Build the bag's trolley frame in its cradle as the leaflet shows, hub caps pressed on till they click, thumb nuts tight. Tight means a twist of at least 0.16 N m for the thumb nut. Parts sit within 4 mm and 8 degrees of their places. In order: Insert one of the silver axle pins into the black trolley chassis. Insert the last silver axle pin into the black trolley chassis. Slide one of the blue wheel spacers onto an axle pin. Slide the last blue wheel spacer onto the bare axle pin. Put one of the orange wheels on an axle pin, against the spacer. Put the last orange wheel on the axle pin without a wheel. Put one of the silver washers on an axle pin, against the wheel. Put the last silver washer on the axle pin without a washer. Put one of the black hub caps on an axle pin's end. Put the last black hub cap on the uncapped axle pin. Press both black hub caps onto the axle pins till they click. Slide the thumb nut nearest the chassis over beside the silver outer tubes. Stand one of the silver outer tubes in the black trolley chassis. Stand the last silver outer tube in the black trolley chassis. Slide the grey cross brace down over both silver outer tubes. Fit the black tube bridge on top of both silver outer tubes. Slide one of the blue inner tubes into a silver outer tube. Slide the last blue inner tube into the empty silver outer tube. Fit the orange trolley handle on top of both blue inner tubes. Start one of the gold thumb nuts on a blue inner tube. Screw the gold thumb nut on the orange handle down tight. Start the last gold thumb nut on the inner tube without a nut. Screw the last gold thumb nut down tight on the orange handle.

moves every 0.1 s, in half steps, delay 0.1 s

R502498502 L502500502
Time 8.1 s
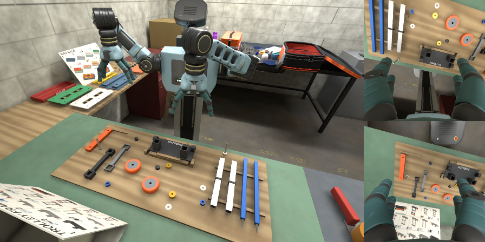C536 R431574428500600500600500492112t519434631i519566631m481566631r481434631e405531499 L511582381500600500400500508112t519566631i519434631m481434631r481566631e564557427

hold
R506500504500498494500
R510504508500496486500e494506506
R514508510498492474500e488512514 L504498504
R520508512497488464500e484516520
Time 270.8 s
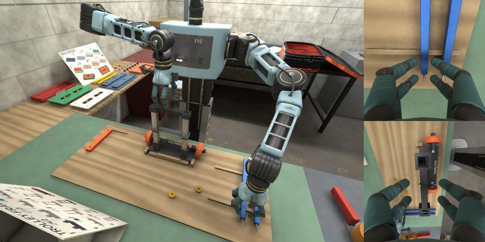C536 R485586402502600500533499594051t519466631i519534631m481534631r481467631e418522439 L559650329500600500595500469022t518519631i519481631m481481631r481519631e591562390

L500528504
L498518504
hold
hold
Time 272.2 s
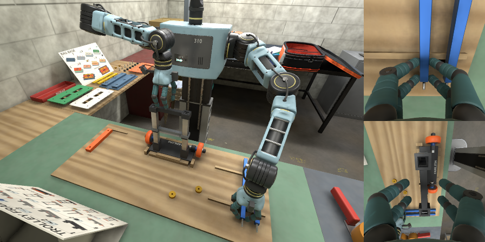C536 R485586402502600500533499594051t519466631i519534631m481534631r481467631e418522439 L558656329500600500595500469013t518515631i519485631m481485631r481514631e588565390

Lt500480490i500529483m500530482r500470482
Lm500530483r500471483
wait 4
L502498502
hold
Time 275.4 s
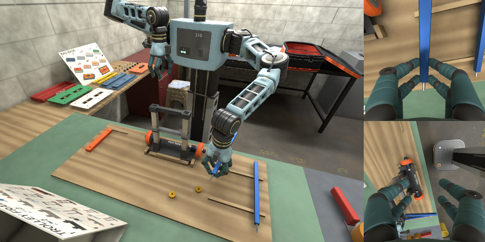C536 R478573443502600500552499585051t519466631i519534631m481534631r481467631e420517493 L534633357500600500587500450010t518513630i519487630m481487630r481512630e584553408

hold
hold
hold
hold
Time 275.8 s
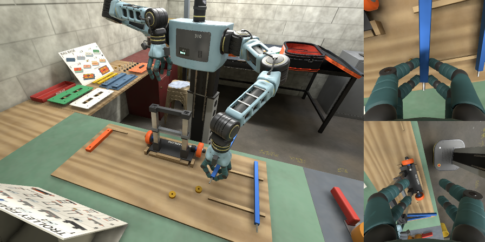C536 R477574440502600500552499585051t519466631i519534631m481534631r481467631e420517494 L534634354500600500587500450010t518513630i519487630m481487630r481512630e585553408

hold
hold
hold
hold
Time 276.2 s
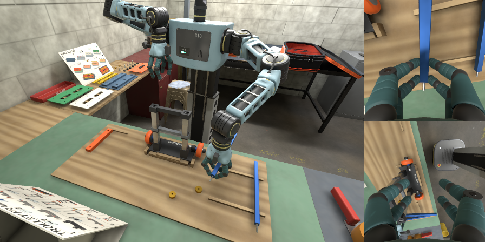C536 R478573442502600500552499585051t519466631i519534631m481534631r481467631e420517494 L534633355500600500587500450010t518513630i519487630m481487630r481512630e585553408

hold
hold
R482504506 L500474504
R458510507 L496448504
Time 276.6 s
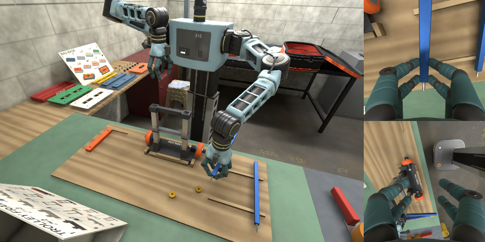C536 R478573442502600500552499585051t519466631i519534631m481534631r481467631e420516494 L534633355500600500587500450010t518513630i519487630m481487630r481512630e585553408

R426518507 L486410512
R400524511 L474382524
R378528514e449530563 L459366539
R366532516e451530571 L447360551
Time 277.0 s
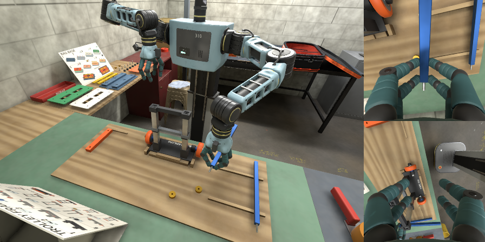C536 R462577442502600500552499585051t519466631i519534631m481534631r481467631e412521502 L531616358500600500587500450010t518513630i519487630m481487630r481512630e588546408

R362534516e457532569 L435360559
R360534514e463534567 L431366563502504500500
R364534512e469532560 L433378559498520500500
R374530512 L441394553492542500500
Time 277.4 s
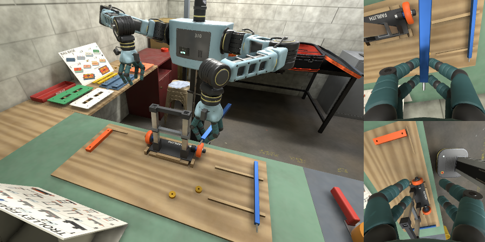C536 R442582444503600500552498585051t519466631i519534631m481534631r481467631e406525512 L521596366499600499586500449010t518513630i519487630m481487630r481512630e587540408

R396526511 L453414547484566500500
R422520509 L463432539480582500500
R454510507 L470446532476592498500
L476452526474594496500
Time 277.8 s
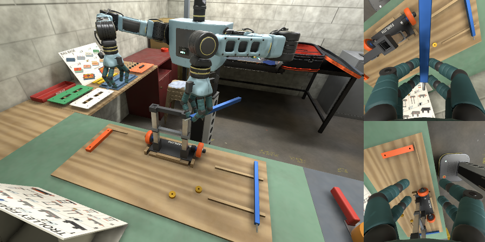C536 R424587446503600500552498585051t519466631i519534631m481534631r481467631e403530520 L513581374497599490561494421010t518513630i519487630m481487630r481512630e585534408

R494500502 L478456524474594492500
L480458524472594488500e504480506
L480460524470592484500e502478506
L480462524470592482500
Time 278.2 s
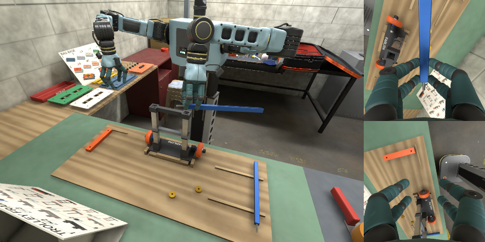C536 R423587446502600500552499585051t519466631i519534631m481534631r481467631e403531521 L509574377492597476509477403010t518513630i519487630m481487630r481512630e586531409

L480462522470590478500
L482464520468590476500
L482466520466588472500
L482468520464588471500
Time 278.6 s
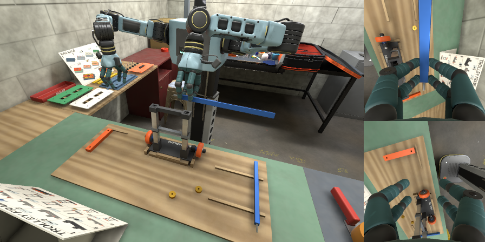C536 R423587446502600500552499585051t519466631i519534631m481534631r481467631e403531521 L505568380488592464456462419010t518513630i519487630m481487630r481512630e587528410

L482468520464586467500
L484468520463584465500e496478506
L484468520461582461500
L484468520459580459500
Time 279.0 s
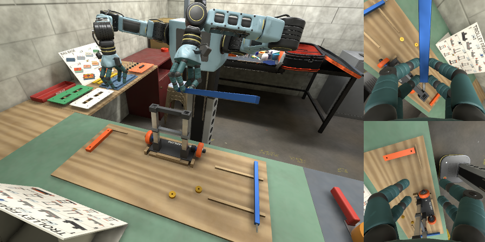C536 R423587446502600500552499585051t519466631i519534631m481534631r481467631e403531521 L502562383484586451416462460010t518513630i519487630m481487630r481512630e587525411

L484468520459578455500
L484470518459576453500
L484468518457574451500
L486470518457572449500
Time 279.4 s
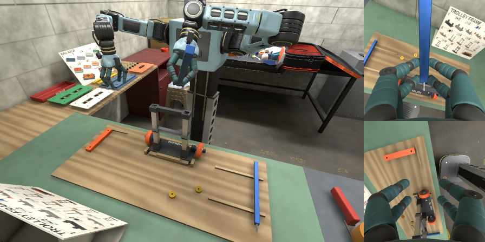C536 R423587446502600500552499585051t519466631i519534631m481534631r481467631e403531521 L499557386480578440402483511010t518513630i519487630m481487630r481512630e586521412

L486470518455570445500e488472508
L486470518455566443500e486470510
L484470518453564441500e484468512
L484470520453562439500
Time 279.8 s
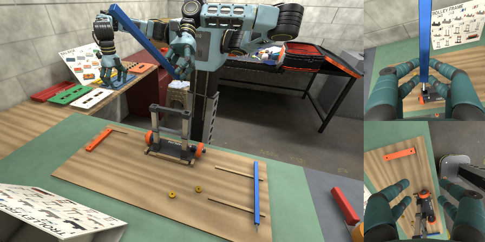C536 R423587446502600500552499585051t519466631i519534631m481534631r481467631e403531520 L496552388477567430415522549010t518513630i519487630m481487630r481512630e584517413

L484470520453560437500
L484470518453556435500
L484468518453552433500
L484468518453550431500
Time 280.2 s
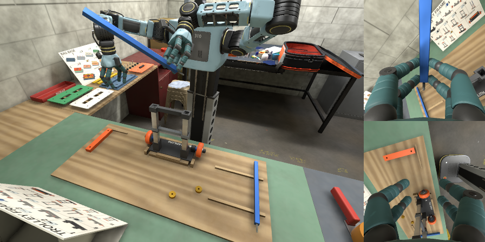C536 R423587446502600500552499585051t519466631i519534631m481534631r481467631e403531520 L493547391474555421452564560010t518513630i519487630m481487630r481512630e582512415

L484468518451546429500
L484468518451544429500e478458524
L484468518449542427500
L484466520449538425500
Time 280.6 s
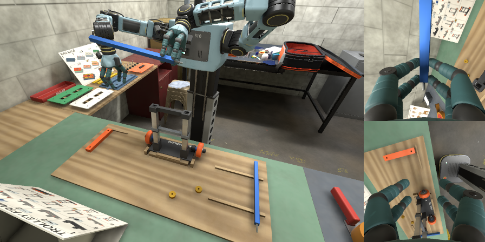C536 R423587446502600500552499585051t519466631i519534631m481534631r481467631e403531520 L490541394472543414500590544010t518513630i519487630m481487630r481512630e578506419

L482466520449534423500
L482464520449530423500
L480464520449528423500
L480462522449524421500
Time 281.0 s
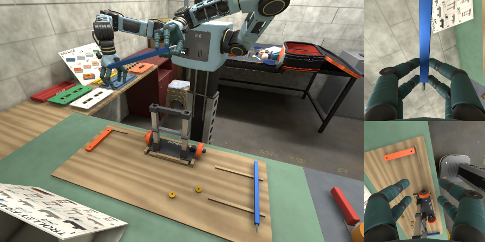C536 R423587446502600500552499585051t519466631i519534631m481534631r481467631e403531520 L486535396470529409548587512010t518513630i519487630m481487630r481512630e573499424

L480462522449520419500
L480460524449518419500
L476456526449514419500
L472454528449512419500
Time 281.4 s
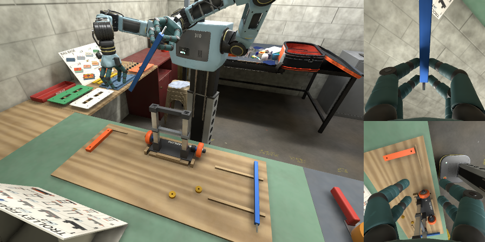C536 R423587446502600500552499585051t519466631i519534631m481534631r481467631e403531520 L482528400469515406583553481010t518513630i519487630m481487630r481512630e568492431

L464454533453508425500
L461462539459504435500
L468490532471502458500
L480520522
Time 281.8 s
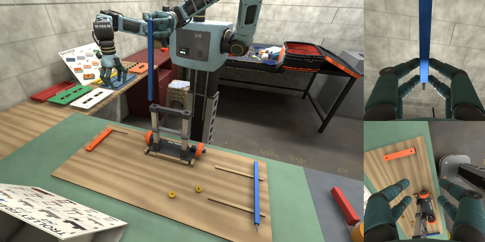C536 R423587446502600500552499585051t519466631i519534631m481534631r481467631e403531520 L476521405469503405595507469010t518513630i519487630m481487630r481512630e561486441

L494530510
L500520502500500498500
hold
L504500502500500500500
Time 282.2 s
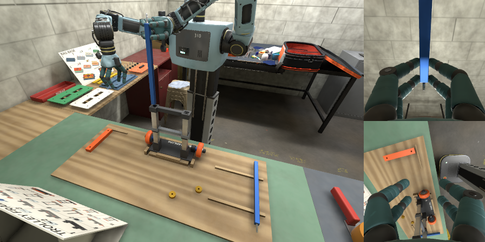C536 R422587446502600500552499585051t519466631i519534631m481534631r481467631e403531520 L474525407469500405595500469010t518513630i519487630m481487630r481512630e555486443

L504498504
hold
hold
L506498500500500500500
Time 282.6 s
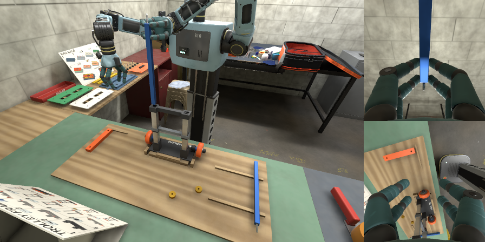C536 R423587446502600500552499585051t519466631i519534631m481534631r481467631e403531520 L474525408468500405595500468010t518513630i519487630m481487630r481512630e555486444

R506498498 L508500498
R508498498 L508500498
hold
hold
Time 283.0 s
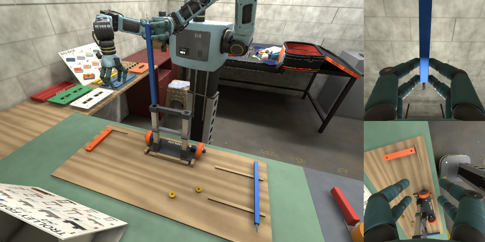C536 R423587446502600500552499585051t519466631i519534631m481534631r481467631e403531520 L474525407468500405595500468010t518513630i519487630m481487630r481512630e556486443

hold
R514494490498500496500
R526488476494502492500
R543480457488502482500
R557474443482504472500e506500478
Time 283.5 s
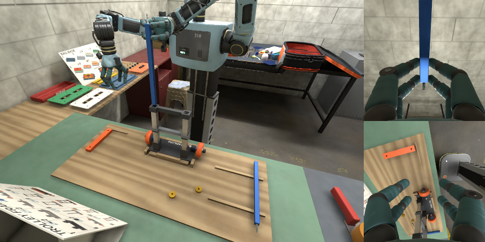C536 R425586444504600499552499585051t519466631i519534631m481534631r481467631e403531519 L474525407469500405595500469010t518513630i519487630m481487630r481512630e556486443

R563470435478504466500e506502478 L504498500t500483492m500530482
R563470435476506466500e506504478
R555474445480504472500
R543480459486502480500
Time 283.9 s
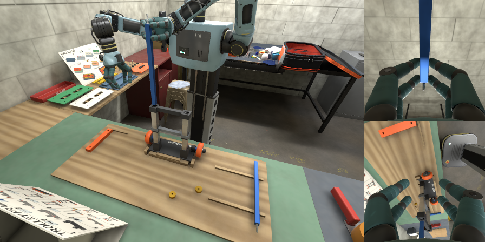C536 R434582434520597488554499584051t519466631i519534631m481534631r481467631e404531515 L474525407469500405595500469010t518513630i519487630m481487630r481512630e556486443

R528488476
hold
hold
hold
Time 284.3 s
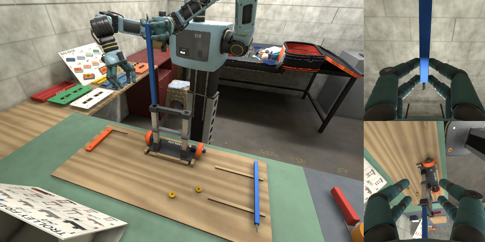C536 R440580428528594482555499584051t519466631i519534631m481534631r481467631e405531512 L474525407469500405595500469010t518513630i519487630m481487630r481512630e556486443

hold
L502502504
L502506504
L502510506498502500500
L502510504
